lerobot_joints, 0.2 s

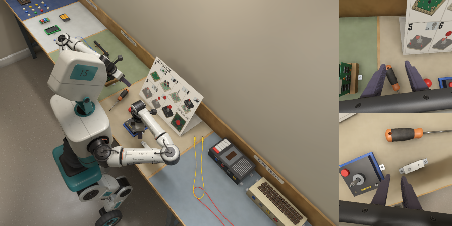R joints 97 38 -83 131 -78 94 119, 305 -114 67, 0 1 -100, -42 -91 -1, 28. L joints 127 65 -105 138 -92 82 84, 405 232 132, 47 -1 -88, 16 -98 10, 50. Torso joints 287. Base. Camera -99 -915 1483, 36 48 -80, 83 -55 5
{"right_j1.pos": 97.3, "right_j2.pos": 37.9, "right_j3.pos": -83.2, "right_j4.pos": 130.7, "right_j5.pos": -78.3, "right_j6.pos": 94.1, "right_j7.pos": 118.7, "right_grip.pos": 22, "left_j1.pos": 127.0, "left_j2.pos": 64.9, "left_j3.pos": -105.4, "left_j4.pos": 138.2, "left_j5.pos": -92.4, "left_j6.pos": 81.8, "left_j7.pos": 83.8, "left_grip.pos": 39, "t1.pos": 287.1, "forward.pos": 0.0, "left.pos": 0.0, "turn_left.pos": 0.0}

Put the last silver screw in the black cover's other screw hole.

{"right_j1.pos": 95.7, "right_j2.pos": 44.0, "right_j3.pos": -83.0, "right_j4.pos": 132.7, "right_j5.pos": -79.7, "right_j6.pos": 95.0, "right_j7.pos": 95.8, "right_grip.pos": 25, "left_j1.pos": 126.9, "left_j2.pos": 64.9, "left_j3.pos": -105.5, "left_j4.pos": 138.3, "left_j5.pos": -92.7, "left_j6.pos": 81.7, "left_j7.pos": 83.9, "left_grip.pos": 39, "t1.pos": 288.5, "forward.pos": 0.0, "left.pos": 0.0, "turn_left.pos": 0.0}
